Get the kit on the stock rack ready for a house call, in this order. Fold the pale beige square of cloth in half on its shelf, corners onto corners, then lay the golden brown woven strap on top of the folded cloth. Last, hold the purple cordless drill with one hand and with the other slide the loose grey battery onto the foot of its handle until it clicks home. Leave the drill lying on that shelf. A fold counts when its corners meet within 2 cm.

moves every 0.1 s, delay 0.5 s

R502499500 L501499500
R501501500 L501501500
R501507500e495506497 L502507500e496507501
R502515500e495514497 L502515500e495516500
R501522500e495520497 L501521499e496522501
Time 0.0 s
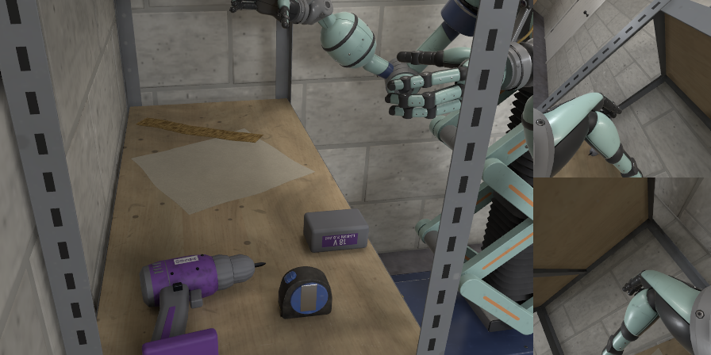C528 R498558559474513404411458518096t515488623i521606624m504606625r487607622e596613615 L544551430405509531530491595096t515512623i521394624m504394625r487393622e639618436

R501525500e497521497 L501525500e499523504
R501524500e497520497 L501524500e500523504
R502520501e496519498 L502521500e497521502
R501517501e494518498 L501519500e494520500
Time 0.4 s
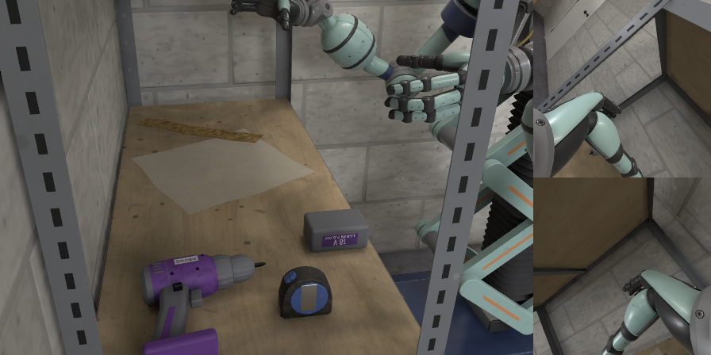C528 R498562559474513404411458518096t515488623i521606624m504606625r487607622e596616615 L544555430405509531530491595096t515512623i521394624m504394625r487393622e639621436

R501518500e494519497 L501519500e494521500
R501519500e495520497 L501519500e495521500
R502520500e496520497 L502520500e496521501
R502519500e495519498 L502520500e496521501
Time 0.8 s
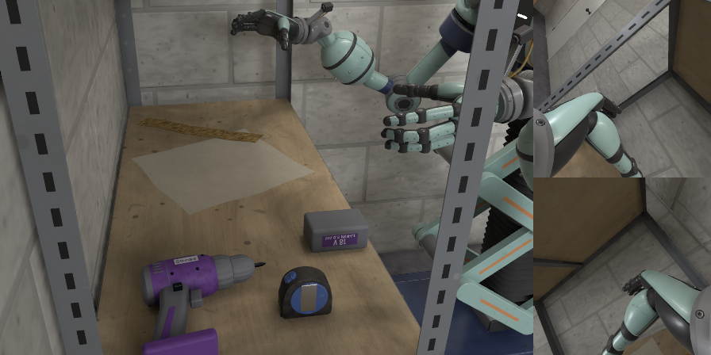C528 R498572559474513404411458518096t515488623i521606624m504606625r487607622e597625615 L544566430405509531530491595096t515512623i521394624m504394625r487393622e640631437

R501515500e493518498 L501516500e492518498
R501508500e492512497 L501508500e490512496
hold
hold
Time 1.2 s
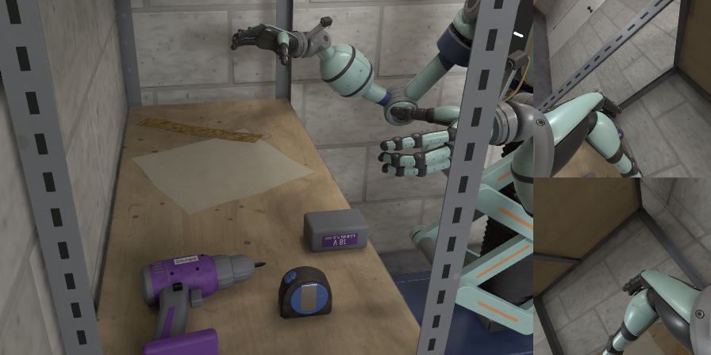C528 R498581559474513404411458518096t515488623i521606624m504606625r487607622e597635615 L544575430405509531530491595096t515512623i521394624m504394625r487393622e640640437

hold
hold
L500500501
R499501498503503497500t500503501i500499501m500499500r500499500 L497502507496502497500t500497501i500501501m500501500r500502500
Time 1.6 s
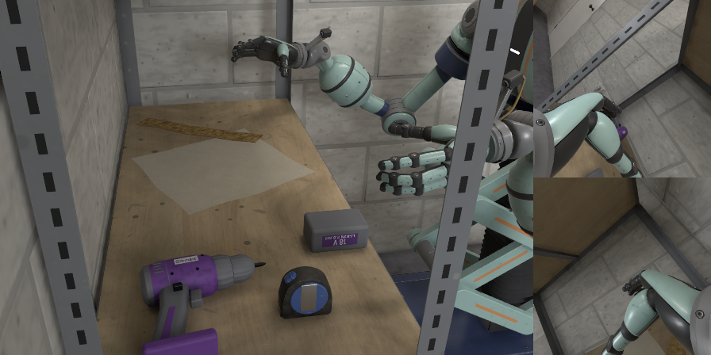C528 R498586559474513404411458518096t515488623i521606624m504606625r487607622e596640614 L544579430405509531530491595096t515512623i521394624m504394625r487393622e638645435

R496503495507506494500t500509502i500495501m500497500r500496500 L493505516492504493500t500491502i500505501m500503500r500505500
R493504492511509492500t500502501i500498501r500497500 L489508524489505490500t500498501i500502501r500503500
R491506490513512490500t500505501i500494501m500497500r500496500 L486509530487507489500t500497500i500504500m500505500r500504500
R490507489514513489500t500515503i500488502m500494501r500496500 L484510534485508487500t500498500i500505500m500505500r500505500
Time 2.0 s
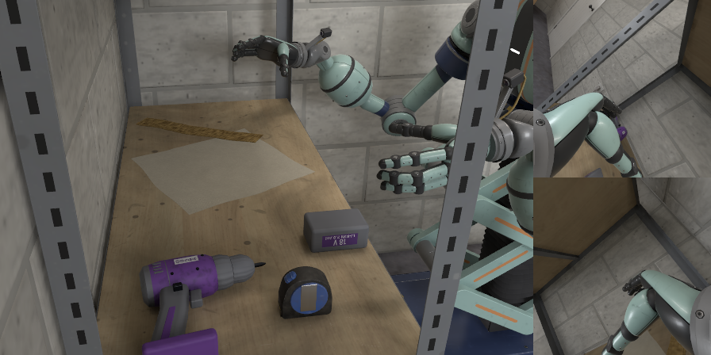C528 R498586559474513404411458518096t515488623i521606624m504606625r487607622e596640614 L544579430405509531530491595096t515512623i521394624m504394625r487393622e638645435

R490507488515514488500t500503500i500496500m500497500r500498500 L482510537484508486500t500495500i500506500m500505500
R489508489515514488500t500501499i500499499m500495500r500496500 L482511537483508485500t500495500i500505500m500505500r500505500e466480491
R488508490516513488500t500495498i500500499m500496500r500495500 L482511537484509485500t500496500i500505500m500505500r500505500
R486508492517511488500t500500499i500497500m500496500 L484512537484509486500t500496500i500506500m500505500r500505500
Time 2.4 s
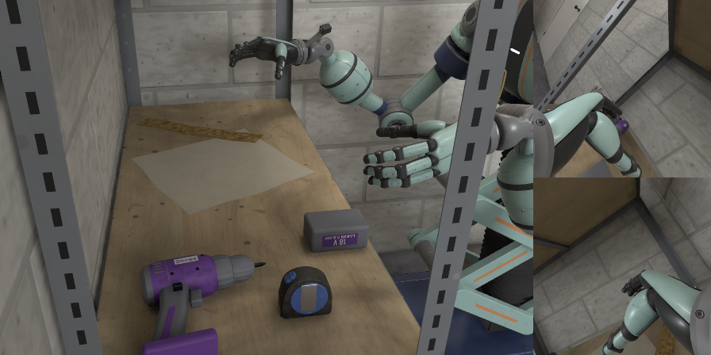C528 R494589556465530411409465524094t515493624i521602625m504603625r487603622e592639611 L539583440410526535537502593094t515507624i521398625m504397625r488397622e634642432

R484510495517510487500t500503500i500495500m500495500r500495500 L485513539483509485500t500495500i500506500m500505500r500505500
R481512499518507486500t500504500i500496500r500495500 L486515538483509485500i500505500m500505500r500505500
R479512502519505486500t500505500i500496500m500495500r500494500 L487516537484509486500t500496500i500505500m500505500r500505500
R477513504519504486500t500507500i500496500m500495500r500495500 L489518537484509486500t500496500i500505500m500505500r500505500e471485514
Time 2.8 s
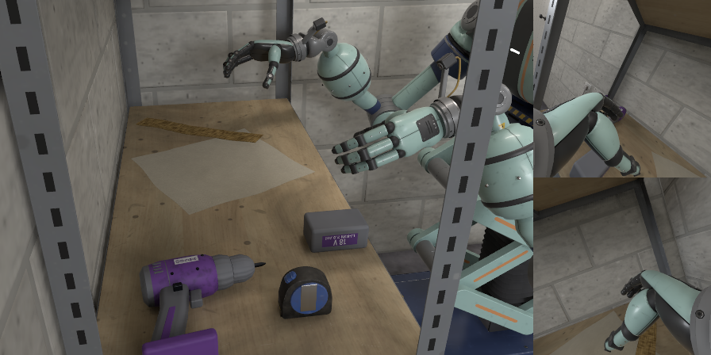C528 R489594552457555429410475535083t515498625i521595625m504597626r488598622e582634603 L532589455423553535549515586081t515501624i521406625m504404625r488404622e620634428

R477514504518503485500t500504500i500496500m500494500r500494500 L490518537484508485500t500494500i500506500m500505500r500505500e470484516
R476514505518503485500t500506500i500496500m500495500r500495500 L491518537484508485500t500496500i500505500m500505500r500505500
R476514505518503486500i500495500m500494500r500494500 L491518537484509486500t500495500i500505500m500506500r500505500
R478514504518503486500t500507500m500495500r500495500 L491518537485509487500t500496500i500505500m500505500r500505500
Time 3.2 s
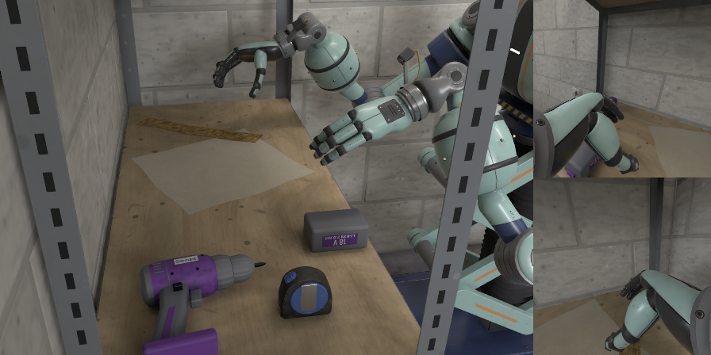C528 R480600552463580452410483540074t515502625i521590626m504592626r488591622e570623598 L526597471441576527563523574070t515496624i521413625m504410625r488411622e606627433

R480513503517503487500t500508500i500495500m500495500r500495500 L491517533486507487500t500496500i500505500m500505500r500505500
R483511503514502490500t500503500i500495500m500495500r500495500 L493514528488506489500t500496500m500505500r500505500
R488509503511501493500t500503500i500495500m500495500r500495500 L495510522491505492500t500496500i500502500m500505500r500504500e486486512
R495504501506501496500t500503500i500495500m500495500r500496500 L498505512495503496500t500496500e492489503
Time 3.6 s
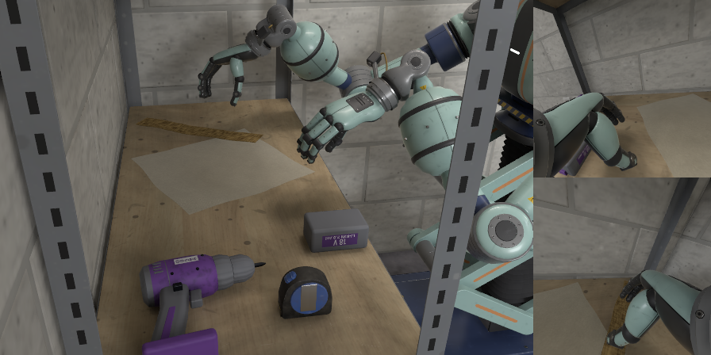C528 R469608555482596478409492542061t515509625i521585626m504585626r488585622e560608593 L522606487462592512577524559058t515491624i521419625m504416625r488417622e593621441

R500500500 Lt500499500m500501500
Rt500506499i500496499m500498499 Lt500492499i500505499m500502499
Rt501514498i500492499m500495499 Lt500499500i500501500m500501500
Rt500500499i500501500m500499500 Lt500497500i500501500m500501500
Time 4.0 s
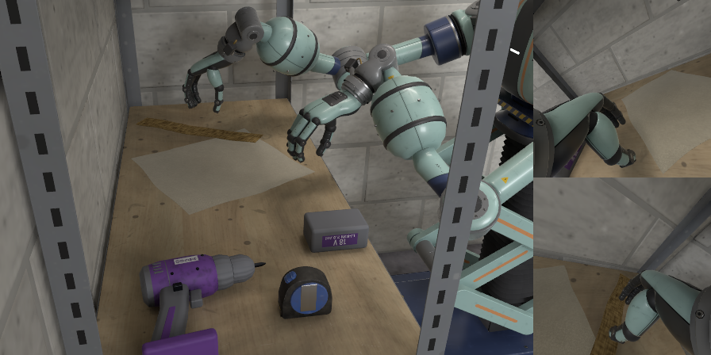C528 R462613558498600499410498544049t515515625i521579626m504579626r488578622e555595584 L519613498478597497585521548047t515486624i521424625m504423625r488423622e585615450

Rt500496500m500501500 Lt500501501i500497501m500499501
R503498501i500504501
Ri500501500m500501500 L502498501t500501500i500499500
hold
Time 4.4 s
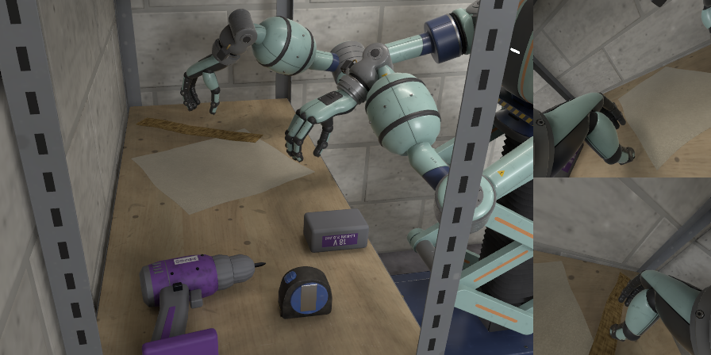C528 R461613558499600501410498544037t515522624i521573625m504575625r488576622e554593583 L519613499478598496586521547039t515480624i521427625m504425625r488424622e585614450

hold
hold
R501505501500499500500
R500512503
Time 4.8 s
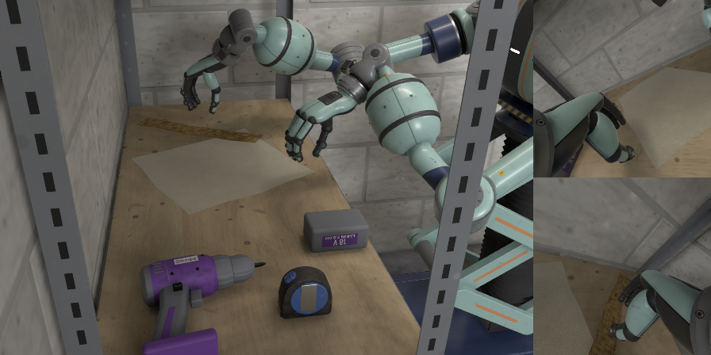C528 R461613558499600501410498544042t515518624i521575626m504575625r488576622e554594584 L519613499478598496586521547042t515481625i521425626m504424626r488424622e585614450

R499518504500498501500
R499520504500498501500
R499518503
R500515502500499500500
R502511501
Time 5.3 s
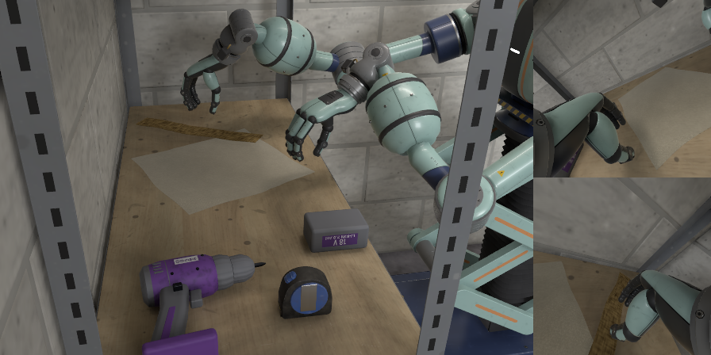C528 R461615558499600501410498543042t515518624i521575625m504575625r488576622e555595584 L519613499478598496586521547042t515482624i521425625m504424626r488424622e585614450

R502507500
R502503500
hold
hold
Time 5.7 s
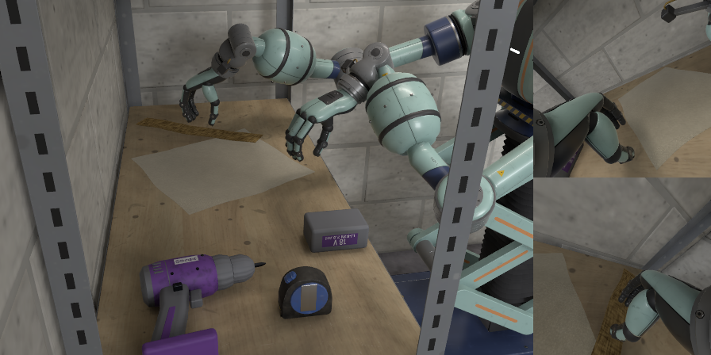C528 R460623560498600501409498542042t515518624i521575625m504575625r488576622e556599585 L519613499478598496586521547042t515482624i521425625m504424626r488424622e585614450

hold
R502500501
R502502501
hold
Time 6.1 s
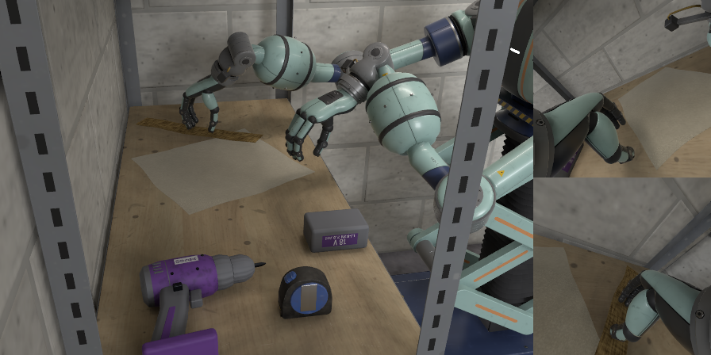C528 R460626559498600501409498541042t515518624i521575625m504575625r488576622e556600585 L519613499478598496586521547042t515482624i521425625m504424626r488424622e585614450

hold
hold
R502500500
R502502500
hold
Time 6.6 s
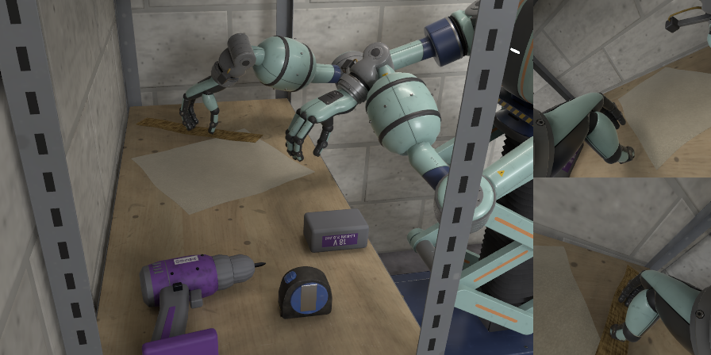C528 R460627560498600501409498541042t515518624i521575625m504575625r488576622e557600585 L519613499478598496586521547042t515482624i521425625m504424626r488424622e585614450

hold
R504501503502497500500t500500501
R507501506505493499500
R509501509508490499500
R510502511509488498500
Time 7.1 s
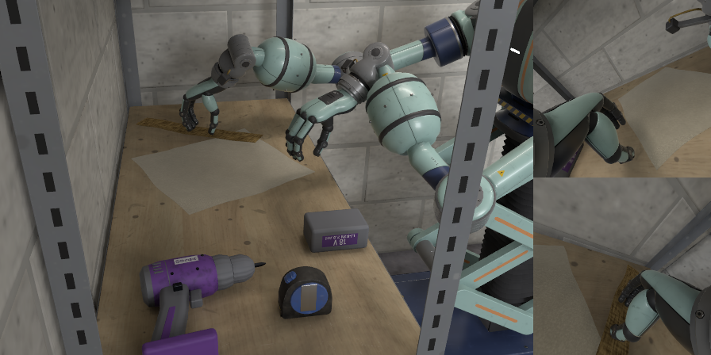C528 R460627560498600501409498541042t515518624i521575625m504575625r488576622e557600585 L519613499478598496586521547042t515482624i521425625m504424626r488424622e585614450

R511502512510486498500t499499500
R511502512511486499500
R511502513511486499500t498498500
R512502513511485500500
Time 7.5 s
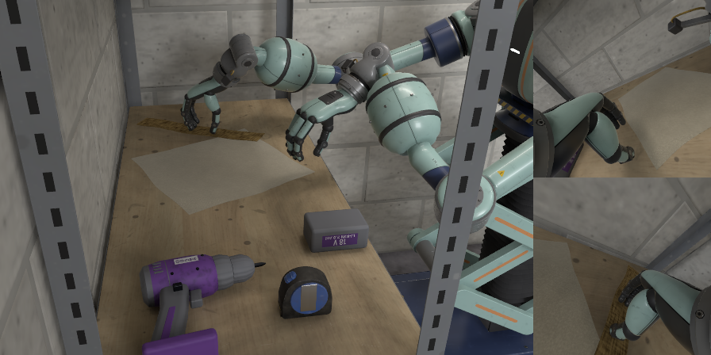C528 R462627562499600507406496533041t516519625i521575625m504575625r488576622e557602588 L519613499478598496586521547042t515482624i521425625m504424626r488424622e585614450

R512502513511485501500
R512502513511485501500
R511502512510486501500t501498500
R511501511510487501500
